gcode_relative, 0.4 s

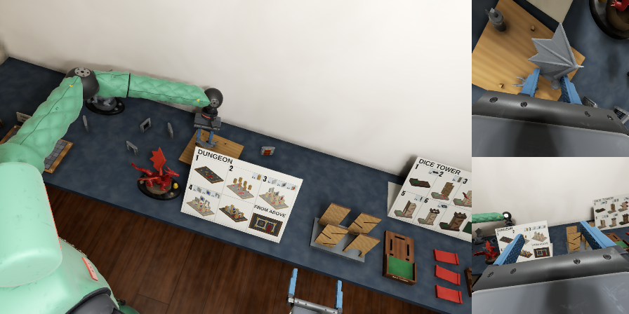R 562 -482 1220, 87 49 -7, 49 -87 4, 110. L 852 233 885, -33 -17 -93, -66 74 10, 41. Base. Camera 99 -441 2187, 49 32 -81, 68 -72 13

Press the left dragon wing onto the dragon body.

T2 G91 G1 X1.6 Y27.2 Z2.7 A-4.2 B6.8 C-13.6 S31.3
